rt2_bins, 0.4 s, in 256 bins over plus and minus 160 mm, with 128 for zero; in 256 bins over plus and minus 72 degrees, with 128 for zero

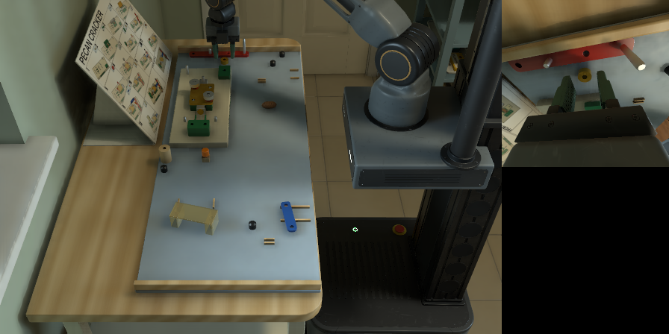R 511 -340 50, 0 0 -100, -100 -1 0, 38. Base. Camera 375 1151 1025, 3 -71 -70, -100 -2 -2

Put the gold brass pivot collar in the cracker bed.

0 129 128 121 128 128 128 152 128 128 128
